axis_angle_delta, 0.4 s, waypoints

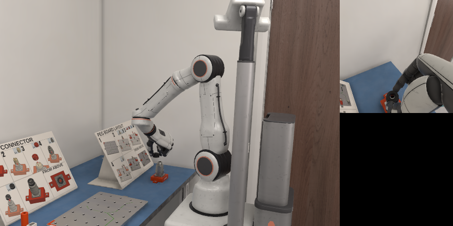R 433 -322 149, 37 -39 -84, -76 -65 -4, 14, tips 22 42 177, 21 90 178, 10 64 89, -15 61 80, -31 60 72. Base. Camera -217 1196 614, 36 -92 -15, -93 -36 3

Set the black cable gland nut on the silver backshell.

position: -1.1 -2.3 0.1; rotation: -0.71 0.38 0.59 3.1; gripper: 0.0; thumb: 0.2 2.0 -0.6; index: 0.3 -2.0 -0.6; middle: 0.0 0.0 0.0; ring: 0.0 0.0 0.0; little: 0.1 -0.1 0.0
base: 0.0 0.0 0.0
